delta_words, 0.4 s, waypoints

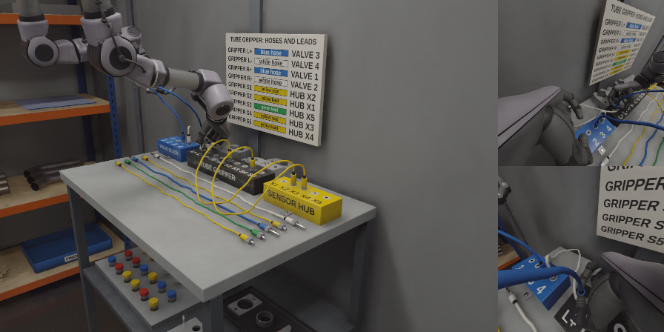R -153 356 1284, -56 81 19, 48 13 87, 2, tips 15 34 108, 22 57 110, 5 45 63, -12 42 56, -28 39 51. L -317 222 1443, 9 78 -62, -94 -14 -32, 14, tips 16 -26 108, 23 -67 110, 5 -44 75, -11 -40 66, -27 -38 60. Base. Camera 1309, 0 32 95, 100 -1 0

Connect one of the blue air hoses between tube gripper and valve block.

R up 10 tipaway 0 close 2t503514493i499486491m500500500r500500500l500500499 L right 0t501501500i500500500m500500499r500500500l500500500
